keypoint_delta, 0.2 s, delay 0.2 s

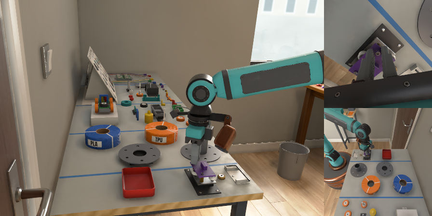R 122 433 782, 0 100 -1, 37 1 93, 14. Base. Camera 494, 1 32 95, 100 -4 0

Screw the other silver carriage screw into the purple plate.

R500499500500501516500501484
